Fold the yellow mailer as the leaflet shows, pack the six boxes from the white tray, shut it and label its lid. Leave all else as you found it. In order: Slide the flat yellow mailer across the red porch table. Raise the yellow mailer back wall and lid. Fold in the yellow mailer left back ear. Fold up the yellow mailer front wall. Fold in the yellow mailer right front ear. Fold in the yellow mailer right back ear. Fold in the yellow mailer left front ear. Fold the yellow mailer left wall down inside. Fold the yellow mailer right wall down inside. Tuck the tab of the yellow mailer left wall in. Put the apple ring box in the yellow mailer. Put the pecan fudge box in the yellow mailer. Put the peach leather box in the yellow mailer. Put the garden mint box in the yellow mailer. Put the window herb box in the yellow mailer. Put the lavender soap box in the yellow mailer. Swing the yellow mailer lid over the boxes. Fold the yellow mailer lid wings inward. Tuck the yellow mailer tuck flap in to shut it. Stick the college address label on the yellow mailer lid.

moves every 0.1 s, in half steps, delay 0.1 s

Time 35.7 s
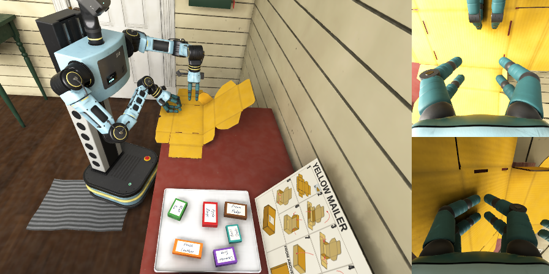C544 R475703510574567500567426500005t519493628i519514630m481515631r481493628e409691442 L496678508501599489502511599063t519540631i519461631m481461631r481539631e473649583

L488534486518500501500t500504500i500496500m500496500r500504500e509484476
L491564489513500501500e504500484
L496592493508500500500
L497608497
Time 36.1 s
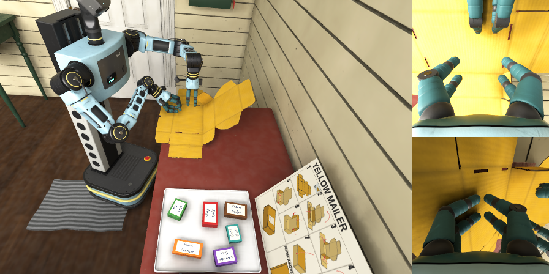C544 R475703510574567501567426500005t519493628i519514630m481515631r481493628e409691442 L494686507500600499501501600071t519544631i519457632m481457631r481543631e474647579

L497606500
L499584501
L500556500
L500530500
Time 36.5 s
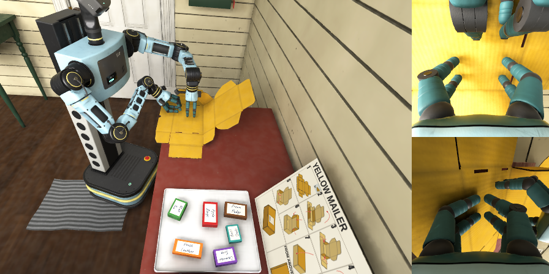C544 R475703510574567501567426500005t519493628i519514630m481515631r481493628e409691442 L494703506500600500502500600071t519544631i519456631m481456631r481544631e473653579

Li500499500
hold
hold
R475496482 Lm500499500
R447480469499502499500
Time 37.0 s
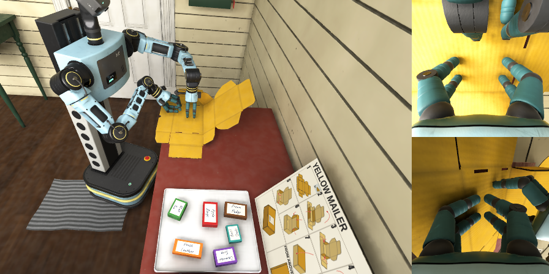C544 R475703510574567500567426500005t519493628i519514630m481515631r481493628e409691442 L494703506501600500502500600071t519544631i519457631m481457631r481544631e473654579

R430472458499502501500t500492503i500501501r500492503
R431472457499502504500t500493502i500505501m500504500r500492502 Li500498500m500499500
R435478458499502507500t500493501i500507501m500506500r500493501
R441482461499502507500t500494500m500506500r500494500
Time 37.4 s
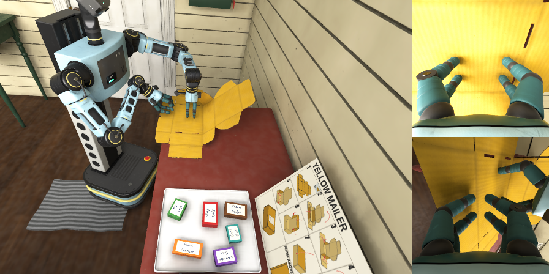C544 R463699503573568500568427499016t519484631i519516631m481516631r481484631e405692437 L494703506500600500502500600071t519544631i519457631m481457631r481544631e473654579

R447488463499500507500t500494500i500506500m500506500r500494500 Lm500498500r500501500
R452492466499500507500i500505500m500505500r500495500
R462498473499500507500t500495500i500506500m500506500r500494500e485500478 Lt499500501
R471504475499502507500t500495500i500505500m500505500r500495500e488498481
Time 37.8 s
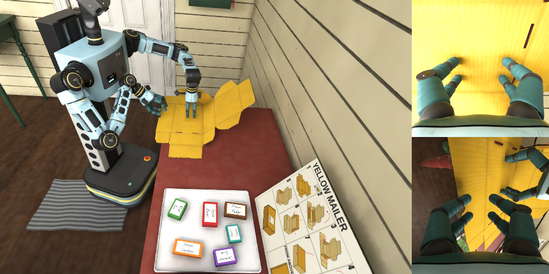C544 R454696497571571500571429500030t519477631i519523631m481523631r481477631e401693432 L494703506500600500502500600071t519544631i519457631m481457631r481544631e473654579

R480510481t500495500i500505500m500505500r500495500 Lt499499501i500497501
R485514483499502504500t500495500i500505500m500505500r500495500
R491520486499500504500t500495500i500505500m500505500r500495500
R495526487t500495500i500505500m500505500r500495500 Lr500499500
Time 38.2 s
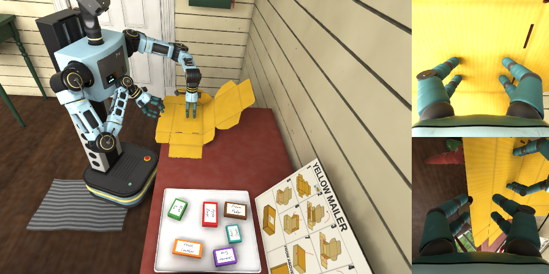C544 R450698494569573499573431499042t519471631i519529632m481529631r481471631e398693429 L494703506500600500501500600071t518544631i519457631m481456631r481544631e473654579

R507538490500500503500i500504500m500504500r500496500
R520546494t500499500i500502500m500502500r500498500
R538536498
R548516499i500499500m500499500r500501500
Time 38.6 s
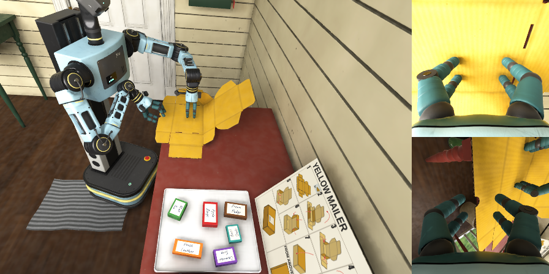C544 R452705492567574499574433499049t519467631i519532631m481533631r481468631e395693426 L494703506500600500501500600071t518544631i519457631m481456631r481544631e473654579

R537488499t500505499i500492499m500493499r500507499 Li500496500
R516468498500500497500t500504500i500496500m500496500r500503500
R503456497500500494500t500507499i500490498m500490498r500510498
R500450497501500493500t500501500i500501500m500500501r500500501e520492502 Li500496501m500498501
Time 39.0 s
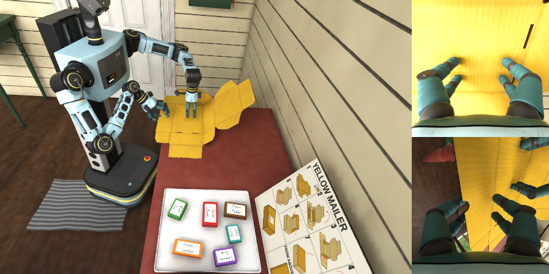C544 R457702492568573499573432499041t519471631i519528631m481528631r481471631e397693426 L494703506500600500501500600071t518544631i519456631m481456631r481544631e473654579

R507448496501500493500m500502500 Lt500499500
R517446494500500492500
R525444491500500492500m500502500
R534446491500500492500t500501500m500501500r500502499 Lt500501500
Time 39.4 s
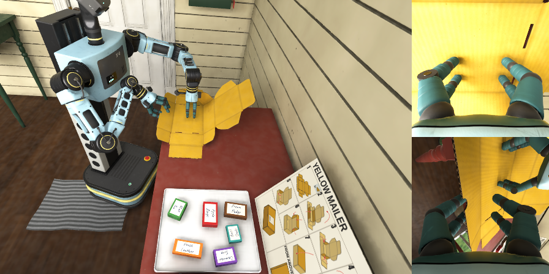C544 R459694491571570499570429499044t519468631i519528631m481529631r481468632e401691427 L494703507500600500501500600071t519543631i519456631m481456631r481544631e473654579

R542452485t500502500i500501500r500503499 Lt500501500r500501500
R552460480500500494500i500502500m500502500r500503499 Li500496500
R557470477r500504499
R562480476i500502500m500502500 Lm500499500
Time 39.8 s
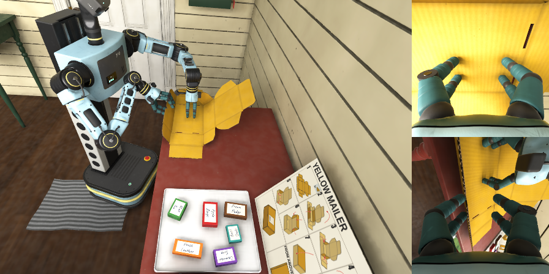C544 R466685489574568499568426499046t519467632i519530631m481530631r481467632e405689428 L494703506500600499501501600071t519543631i519456632m481456632r481544631e473654580

R562490476500500494500t500503499m500502500 Lt500501501
R560500480498500493500t500502499i500502500m500502500r500503499e509486484
R555508483498500493500r500502499 Lr500501501
R552514486500500494500t499500500i500502500m500502500r500501499 Lm500499499
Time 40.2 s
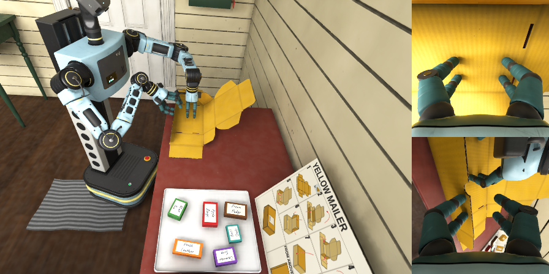C544 R476684486575566499566425499047t519468631i519531631m481531631r481468631e408687426 L494703506500600500501500600071t519544631i519456631m481456632r481544631e473654579

R545518487
R538520492500500497500
R527518495r500499500 Lt500501500i500496500m500501500r500499500
R520516497r500498501
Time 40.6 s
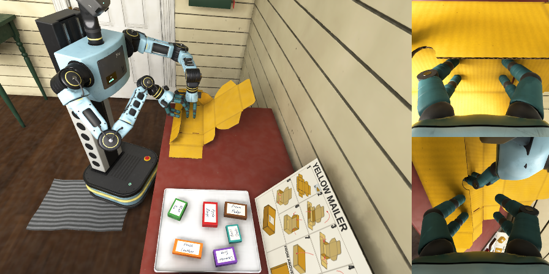C544 R482685484576565499565424499049t518467631i519532631m481533631r481469630e408686425 L494703506500600500501500600071t519544631i519456631m481455631r481545631e473654579

Rt500501500
hold
hold
hold
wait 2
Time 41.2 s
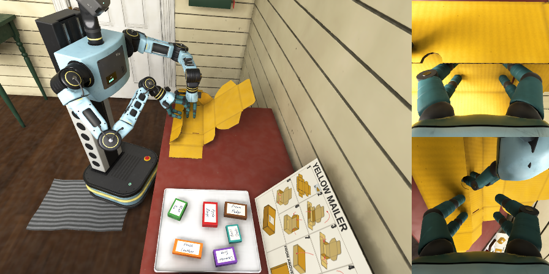C544 R484687484577564499564423499049t519467631i519533631m481533631r481468631e408686425 L494703506500600500501500600071t519544631i519456631m481456631r481544631e473654579

Rt501501500 Lt499502500r500498499
hold
Rr500499501 Lr500498500
R501506499t500500501i500501500m500501500r500497501 Li500495500
R487496499500500503500t500499501 Lr500501501
R472484498500500508500t500498500i500503500m500502500r500496500
R455480496500500514500t500497500r500496500
R445482494499500518500t500495500i500504500m500504500r500494500 Lt500501501
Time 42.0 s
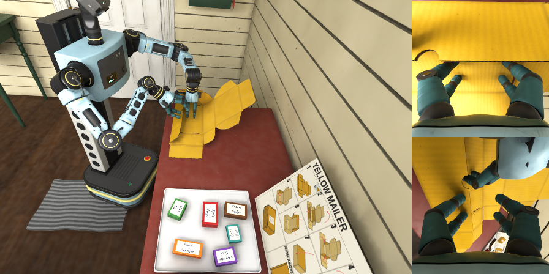C544 R482685484576566499566424499050t519467631i519533631m481534631r481466631e409686425 L494703506500600500501500600072t518544631i519457631m481456631r481543631e473654579

R432496493499500527500t500495500r500498500 Lr500502501
R428506492499500530500i500502500m500502500
R445508494499500524500 Lr500502500
R470506497t500501500r500501500 Li500494500
